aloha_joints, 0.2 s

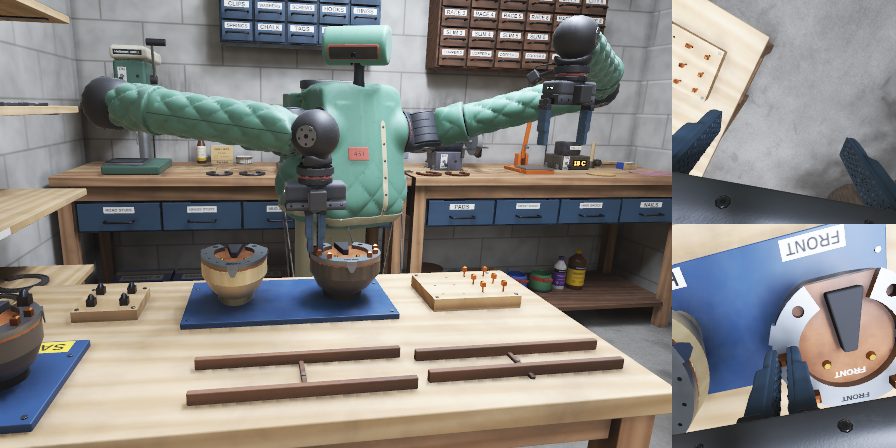R joints 113 69 -114 115 -82 85 -120, 671 -410 941, -3 2 -100, 28 96 1, 8. L joints 111 42 -92 104 -72 98 -117, 734 147 1141, 0 0 -100, 0 100 0, 110. Torso joints 571. Base. Camera 1479 -758 1198, -87 42 -24, 43 90 2
[1.942, 0.725, -1.605, 1.812, -1.255, 1.706, -2.037, 1.00, 1.975, 1.200, -1.984, 2.008, -1.427, 1.479, -2.089, 0.07, 0.571, 0.000, 0.000, 0.000]

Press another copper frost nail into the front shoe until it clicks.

[1.942, 0.725, -1.605, 1.812, -1.255, 1.707, -2.037, 1.00, 1.980, 1.199, -1.990, 2.009, -1.426, 1.476, -2.088, 0.17, 0.571, 0.000, 0.000, 0.000]
